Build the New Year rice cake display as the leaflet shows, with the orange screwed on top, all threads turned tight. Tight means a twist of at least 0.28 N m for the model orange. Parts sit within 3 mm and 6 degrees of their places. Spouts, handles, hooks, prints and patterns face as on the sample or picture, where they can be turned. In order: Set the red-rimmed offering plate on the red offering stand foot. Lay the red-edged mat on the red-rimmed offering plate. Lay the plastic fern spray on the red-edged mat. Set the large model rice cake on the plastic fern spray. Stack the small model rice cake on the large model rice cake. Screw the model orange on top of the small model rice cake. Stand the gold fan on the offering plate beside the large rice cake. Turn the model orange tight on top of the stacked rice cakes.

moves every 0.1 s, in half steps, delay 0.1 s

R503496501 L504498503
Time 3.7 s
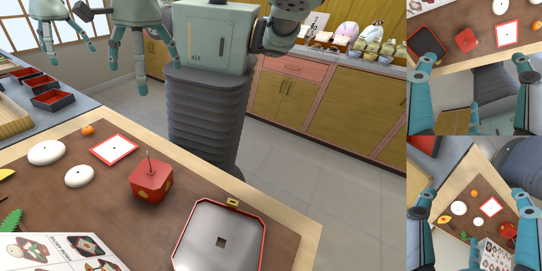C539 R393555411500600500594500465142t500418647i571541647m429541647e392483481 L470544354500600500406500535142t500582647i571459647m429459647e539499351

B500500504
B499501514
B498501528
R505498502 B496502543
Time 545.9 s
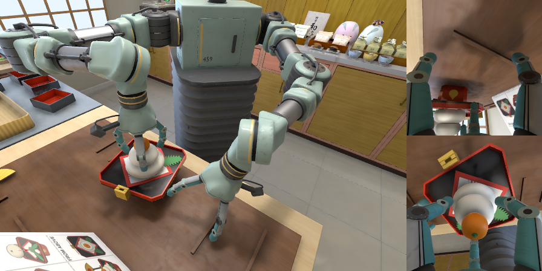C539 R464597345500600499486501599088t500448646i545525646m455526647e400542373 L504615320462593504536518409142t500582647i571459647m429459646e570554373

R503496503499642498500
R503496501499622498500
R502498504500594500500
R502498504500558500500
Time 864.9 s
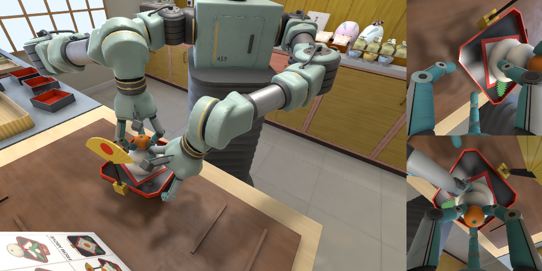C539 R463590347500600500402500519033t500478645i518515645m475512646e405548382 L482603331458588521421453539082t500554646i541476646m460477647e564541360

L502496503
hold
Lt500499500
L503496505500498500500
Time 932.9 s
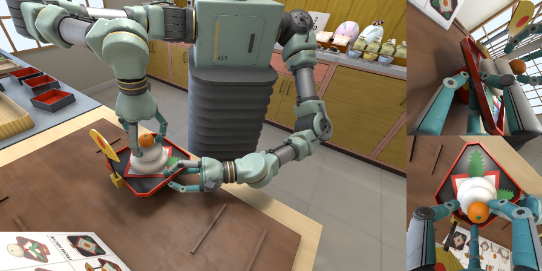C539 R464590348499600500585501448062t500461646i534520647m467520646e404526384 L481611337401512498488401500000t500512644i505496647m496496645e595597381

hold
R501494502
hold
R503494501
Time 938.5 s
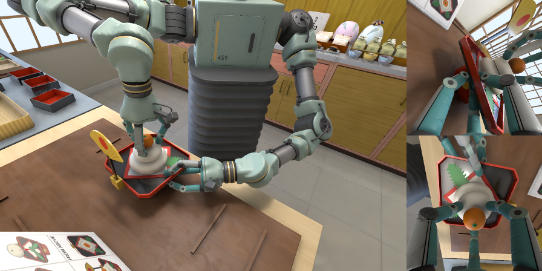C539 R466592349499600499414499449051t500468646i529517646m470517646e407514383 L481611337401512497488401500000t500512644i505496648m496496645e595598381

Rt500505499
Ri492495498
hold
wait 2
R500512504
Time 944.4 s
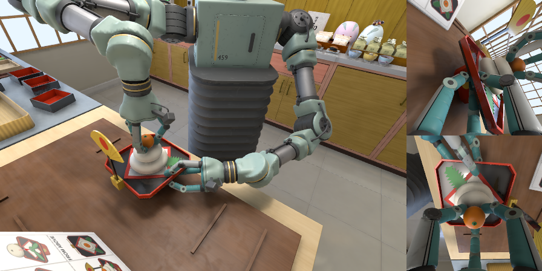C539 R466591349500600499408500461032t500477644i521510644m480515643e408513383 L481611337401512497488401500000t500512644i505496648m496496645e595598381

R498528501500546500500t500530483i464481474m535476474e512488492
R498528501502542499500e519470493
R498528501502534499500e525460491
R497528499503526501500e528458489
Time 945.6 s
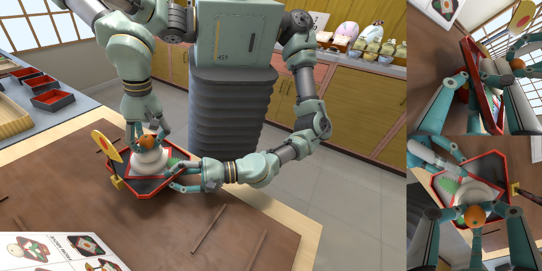C539 R466591349500600499400500499032t500477644i524507643m484517643e416497384 L481611337401512497488401500000t500512644i505496648m496496645e595597381

hold
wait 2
R494526499501496502500e496526486
R496526498501486502500e487540487
R494526499501472502500e476558489
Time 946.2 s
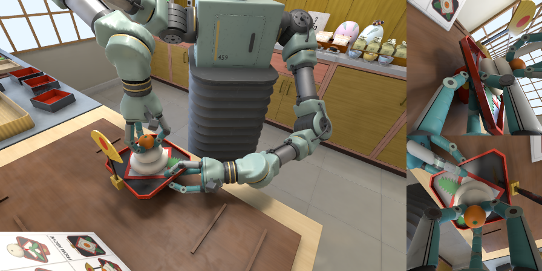C539 R466591349500600499400500500032t500477644i524507643m484517643e416497384 L481611337401512497488401500000t500512644i505496648m496496645e595597381

R494526499503462501500e472568490
R496526500501456502500e472570490
R496526500501452502500
R495524503501450502500
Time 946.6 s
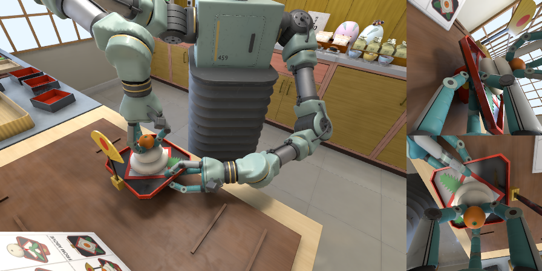C539 R466591348500600500402500482031t500477644i521510643m481515643e412504383 L481611337401512497488401500000t500512644i505496648m496496645e595598381

R495524503501448502500
R496524505500448500500
R494526506500448500500e490538495
R494526506500456500500e488538496
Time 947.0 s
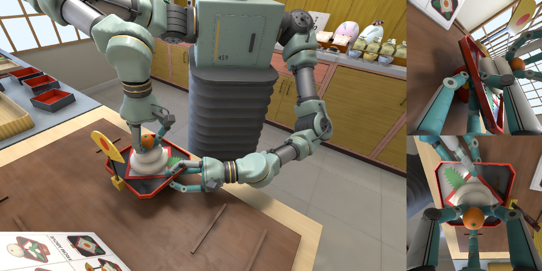C539 R466591348500600500410500457032t500477644i517514643m476512643e410508383 L482611337401512497488401500000t500512644i505496648m496496645e595598382

R493526507498466501500e488540496
R493526507498474501500e490538495
R493526507498478501500e491530497
R493526507500478500500
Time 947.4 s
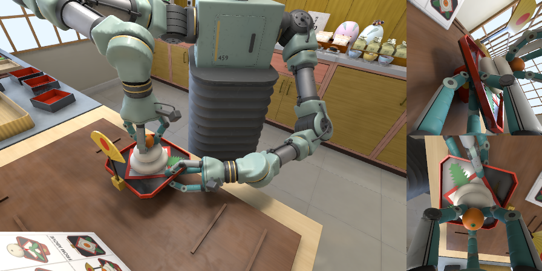C539 R466591348500600500420500440032t500477644i515515643m474510643e409511383 L482611338401512497488401500000t500512644i505496648m496496645e595598382

R494526506500478500500
R494526506498470501500
R494526506497460499500
R494526506497452499500
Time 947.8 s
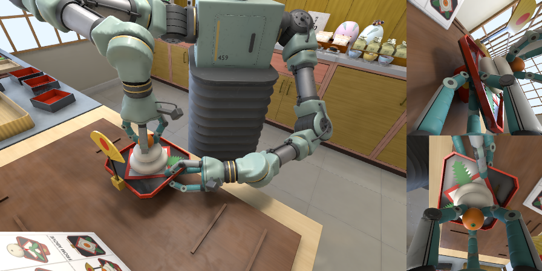C539 R466591348499600501427500432032t500477644i515514643m474510643e409512383 L481611338401512497488401500000t500512644i505496648m496496645e595598382

R494526506499450498500
R493526504500456500500
R493526504500466500500
R493526504499474498500
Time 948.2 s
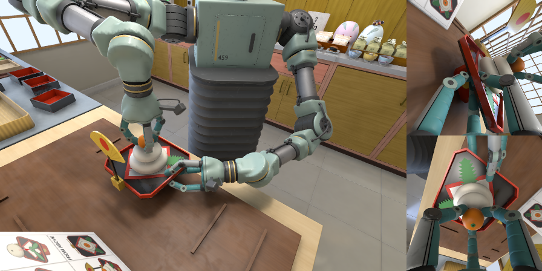C539 R466591348499600500445500416032t500477644i515514643m474510643e408514383 L481611338401512497488401500000t500512644i505496648m496496645e595598382

R493526504499478498500
R493526504499480498500
R493526504499480498500
R493526504499470498500
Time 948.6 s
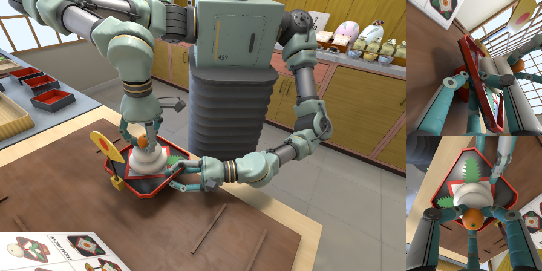C539 R466591348499600500456500410032t500477644i515514643m474510643e408515383 L481611338401512497488401500000t500512644i505496648m496496645e595598382

R496526505499460498500
R496526505500452500500
R495526503500448500500
R493526504499448498500
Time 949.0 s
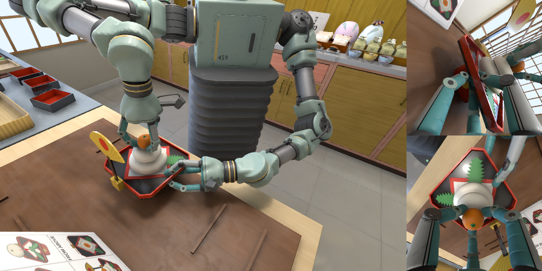C539 R466591348499600500473500404032t500477644i515514643m474510643e408516383 L481611338401512497488401500000t500512644i505496648m496496645e595598381

R493526504499448498500
R493526504499458498500
R495526503500466500500
R495526503501476497500
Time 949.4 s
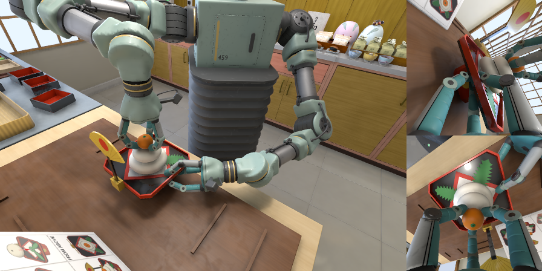C539 R466591349499600500499500400032t500477644i515514643m474510644e407517383 L481611338401512497488401500000t500511644i505496648m496496645e595598381

R495526503501478497500
R495526503501480497500
R495526503500480500500
R495526503500472500500
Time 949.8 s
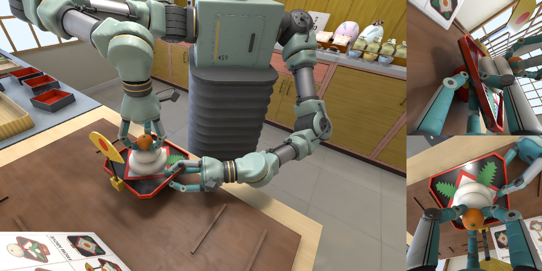C539 R466591349499600500511500401032t500477644i515514643m474510644e407518383 L481611338401512497488401500000t500511644i505496648m496496645e595598381

R495526503499462498500
R495526503501460497500
R495526503501464497500
R495526503502476499500
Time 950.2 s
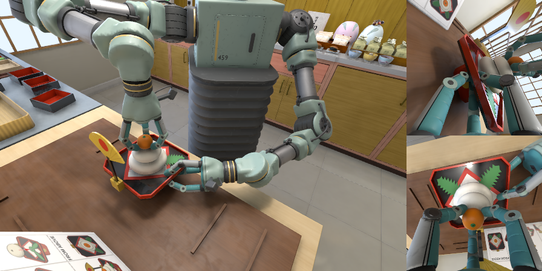C539 R466591349499600499527500404032t500477644i515514643m474510644e406519383 L481611337401512497488401500000t500511644i505496648m496496645e595598381

hold
hold
hold
R497522502t500523488i475482483m532485482
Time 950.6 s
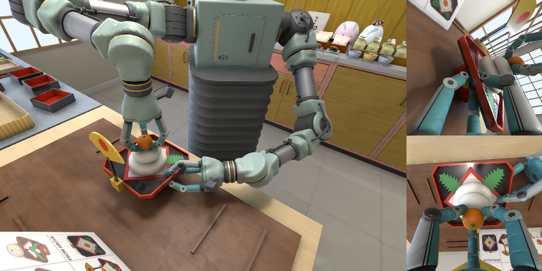C539 R466591349499600500537500407032t500477644i516514643m475511644e406519383 L481611337401512497488401500000t500512644i505496648m496496645e595598381

R497518502t500508497i491493496m512494496
R496512500t500499500i500500501m500500501
R496508500t500498500i501501500m499501500
R496504500t500498500i502502501m498501501
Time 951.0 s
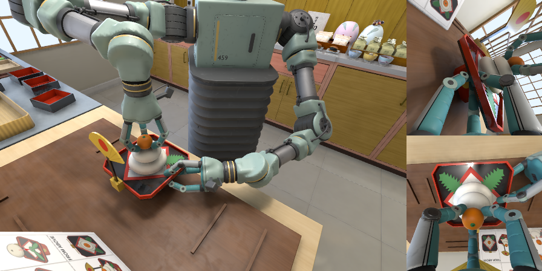C539 R466591348499600500537500407033t500475644i516513643m474511644e406519383 L481611337401512497488401500000t500512644i505496648m496496645e595598381

R496500500t500499500
R496496498500498500500i501502501m498501501
R496494498i501502501
R498492497
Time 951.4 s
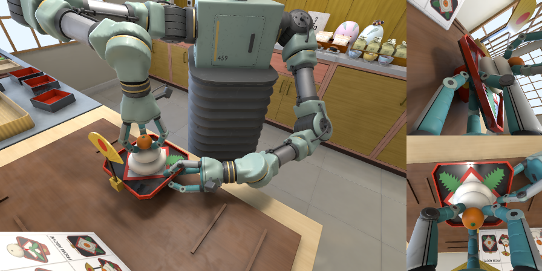C539 R465591348500600500537500407038t500473645i519514643m472512644e406520383 L481611337401512497488401500000t500512644i505496648m496496645e595598381

R499488498t500500499i500502500m502499499
R502486499m502499500
R503484501498496501500i499501500
R504488502500478500500t500502499i498500499m501499500
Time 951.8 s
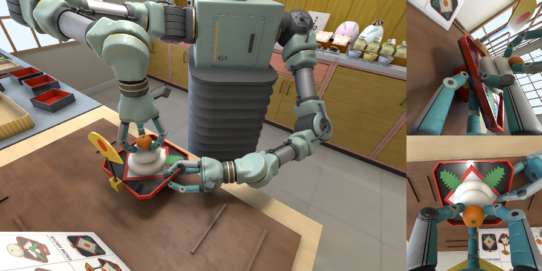C539 R465590347500600500538500407040t500471644i520517644m473512644e406519384 L481611337401512497488401500000t500512644i505496648m496496645e595597381

R504490502500452500500
R502494503500418500500t500503499i499499499
R501496502498388501500
R501498502498368501500t500503499i500498500
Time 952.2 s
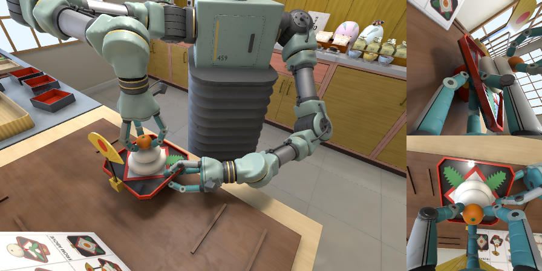C539 R465589348500600500556500417040t500471644i519517643m473511644e406520384 L481611337401512497488401500000t500512644i505496648m496496645e595598381

R500498500500360500500t500504499
R501498502501358502500
R501498502501356502500
R503498501498356501500
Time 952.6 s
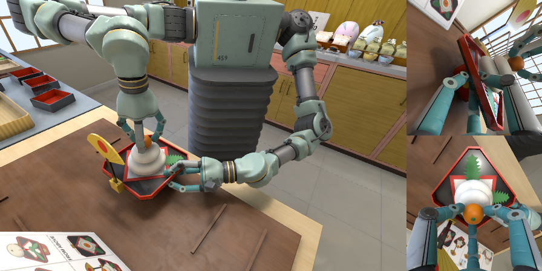C539 R465589348500600500597500477039t500472644i519517643m473511644e405524384 L481611337401512497488401500000t500512644i505496648m496496645e595598381

R503498501498356501500t500504499i499498500
R503498501500356500500
R504498502501360502500i499497500
R502498503501378502500
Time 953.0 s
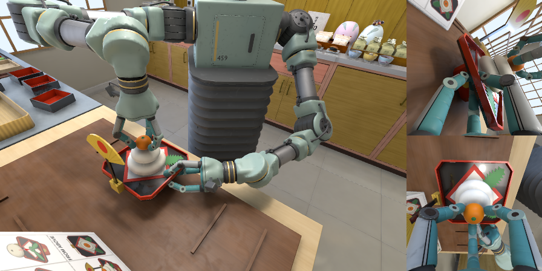C539 R465589347500600500584500554039t500472644i519517644m473511644e404529383 L481611337401512497488401500000t500512644i505496648m496496645e595598382

R504498502498404501500i499496499
R504498502500438500500i499495499
hold
hold
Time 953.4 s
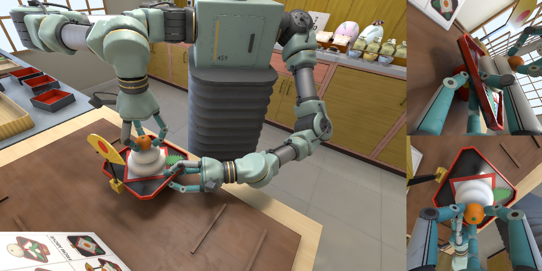C539 R465589347500600500539500592039t500473644i520517644m473511644e404532383 L481611337401512497488401500000t500512644i505496648m496496645e595598382

Ri498495499
hold
Ri498494499
Rt500496501i507498500m496504501
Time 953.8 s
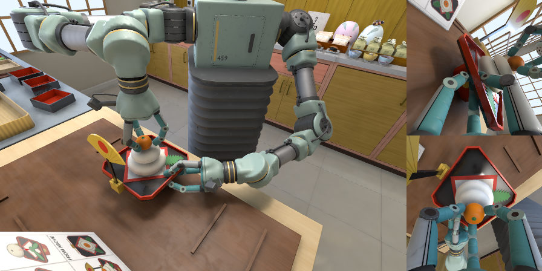C539 R465589347500600500534500594039t500473644i520517644m473511644e404532383 L481611337401512497488401500000t500512644i505496648m496496645e595598381

Rt500493502i511498501m495506502
Rt500491502i513499502m495506502
Rt500493502i509502502m496505502
Rt500496501i504504502m498503501
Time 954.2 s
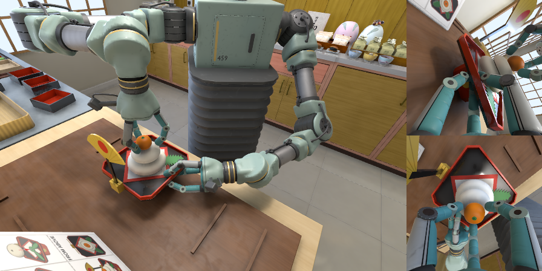C539 R465589347500600500535500594051t500466646i529515645m469516646e404532383 L481611337401512497488401500000t500512644i505496648m496496645e595598382

hold
Rt500499500
hold
hold
hold
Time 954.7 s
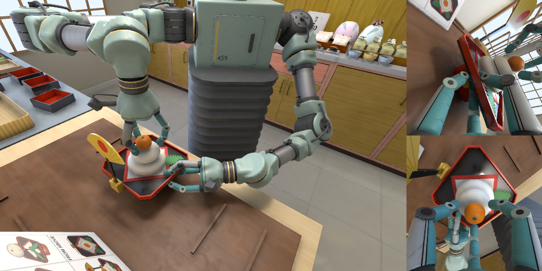C539 R465589347500600500535500594060t500462647i533519647m468519647e404532383 L481611337401512497488401500000t500512644i505496648m496496645e595598381

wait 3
R499498503t500505500i495497500m505497500
R498498504497500499500
Rt500505500i495497500
Rt500506500i495497500m505497500
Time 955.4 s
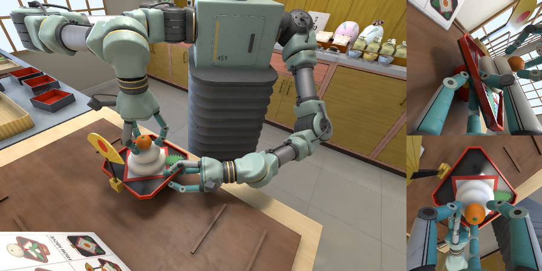C539 R464589348500600500535500594051t500466647i530517647m471516647e404533383 L481611337401512497488401500000t500512644i505496648m496496645e595598381

R501496502500500500500t500505500i495497500m505497500
Rt500505500i495497500m505497500
Rt500505500i495497500m505497500
Rt500505500i494497500m505497500
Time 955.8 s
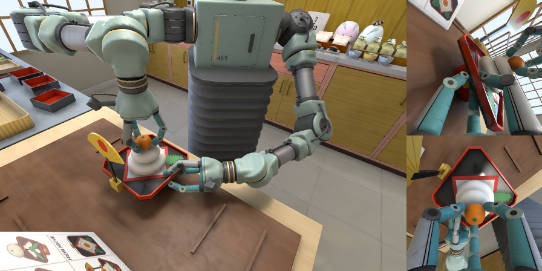C539 R464589348500600500535500594039t500473647i525514647m476514647e404533383 L481611337401512497488401500000t500512644i505496648m496496645e595598381

Rt500506500i499500500m501500500
R501498502t500513494i482490491m517490491
Rt500525486i467481478m533481478
Rt500534478i458475464m542475464
Rt500533480i459476466m541477466
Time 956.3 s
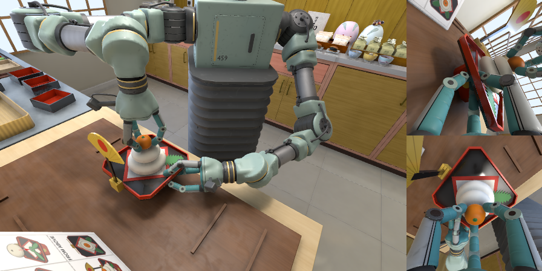C539 R464589348500600500535500594034t500476646i522513647m478512647e404533383 L481611337401512497488401500000t500512644i505496648m496496645e595598381

Rt500532480m541477467
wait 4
R502492503
hold
hold
R502498503500514500500
R501502502500528500500
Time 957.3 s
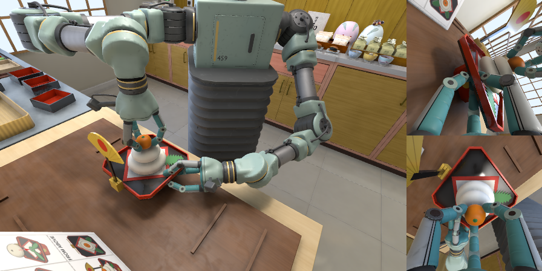C539 R464589348500600500535500594033t500477646i522513646m478512646e404533383 L481611337401512497488401500000t500512644i505496648m496496645e595598382

R501504502500546500500
R501504502500560500500
R499502503500572500500t500531481i458478467m540477467
R499502503500580500500
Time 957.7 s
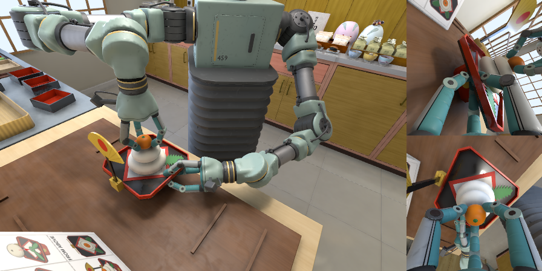C539 R464590348500600500557500582033t500478645i523512646m479513646e404532383 L481611337401512497488401500000t500512644i505496648m496496645e595598381

R500502504500584500500
R500502504500586500500
R500502504500586500500
R500502504500588500500
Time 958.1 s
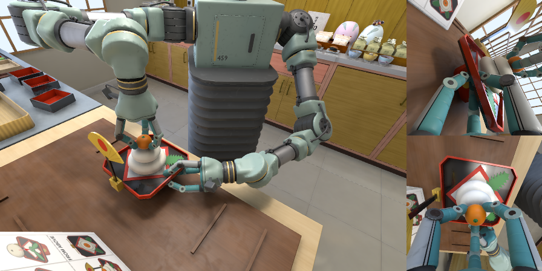C539 R464590348500600500588500548033t500478645i523512646m480514646e404530384 L481611337401512497488401500000t500512644i505496648m496496645e595598381

R500502504500588500500
R502502503500588500500i457480467m539475468
R502502503500582500500
R502502503500578500500
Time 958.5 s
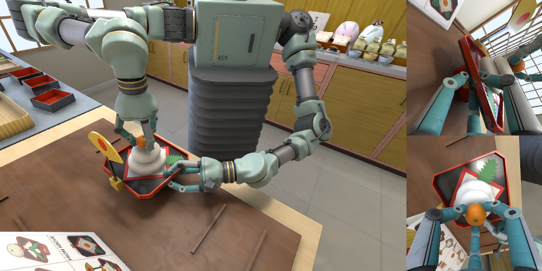C539 R464590348500600500600500503033t500478645i524511646m481514646e404527384 L481611337401512497488401500000t500512644i505496648m496496645e595598381

R502502503499572498500i455481467m537474468
R502502503499570498500
R502502503500564500500
R502502503500560500500
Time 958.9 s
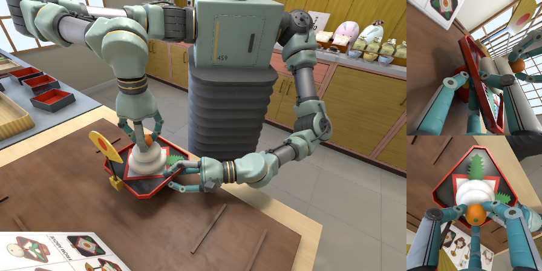C539 R464590348500600499593499464033t500478645i525511646m481515645e404525384 L481611337401512497488401500000t500512644i505496648m496496645e595598381

R502502503500558500500t500530482i454483467m536473469
R501502502500556500500
R501502502500556500500
R501502502500556500500
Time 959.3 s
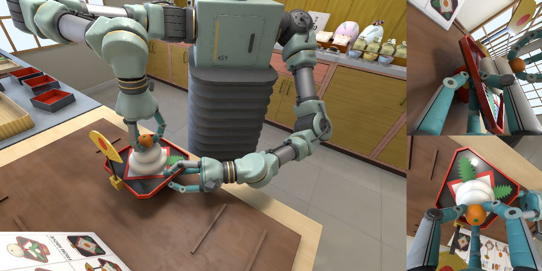C539 R464590348500600500578500437033t500478645i524511646m481514645e404523384 L481611337401512497488401500000t500512644i505496648m496496645e595598381

R501502502500556500500 Lm532520467
R501502502500554500500i453484467m536472469
R501502502498546501500
R500502500498534501500
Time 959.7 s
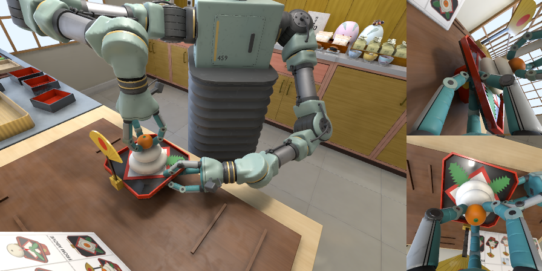C539 R464590349501600500556500417033t500478645i524512646m480514646e404522385 L481611337401512497488401500000t500512644i505496648m496496645e595597381

R500502500498526501500
R500502500500522500500
R502502499500520500500t501530482i454482465m538474468
R502502499500520500500
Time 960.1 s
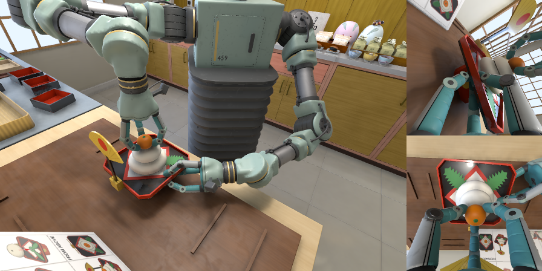C539 R464590349500600499543499410033t500478645i523513646m479513646e404521385 L481611337401512497488401500000t500512644i505496648m496496645e595597381

R502502499500530500500
R501502502500540500500
R501502502500550500500
R501502502500554500500
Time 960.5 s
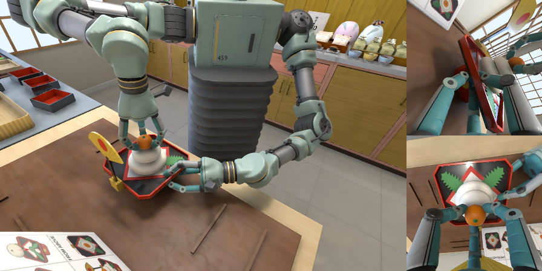C539 R464590349500600499528499404032t500478645i522513646m478512646e405520385 L481611337401512497488401500000t500512644i505496648m496496645e595597381

R501502502500556500500
R501502502500556500500
R501502502500556500500
R500502500500556500500
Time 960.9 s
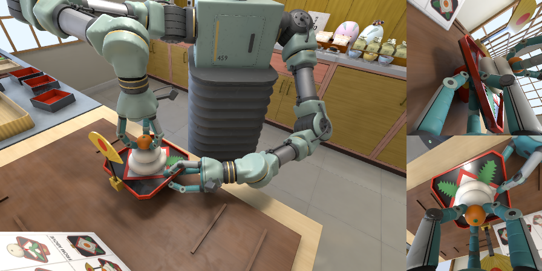C539 R465590349500600499499499400032t500478645i522513646m479512646e405518385 L481611337401512497488401500000t500512644i505496648m496496645e595597381

R500502500500556500500t501530482i455482466m539476468
R500502500500556500500
R500502500500556500500
R502502499500556500500
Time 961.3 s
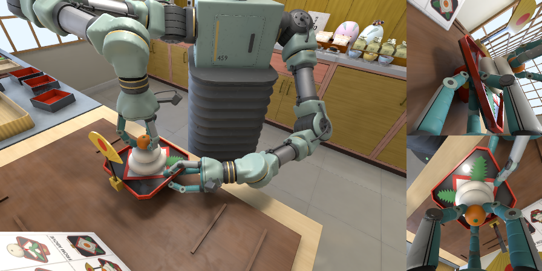C539 R465590349500600499469499405033t500478645i523512646m479513646e406516385 L481611337401512497488401500000t500512644i505496648m496496645e595597381

R502502499500556500500
R502502499500554500500
R502502499500546500500
R500502500500536500500t501530482i454485466m537473468
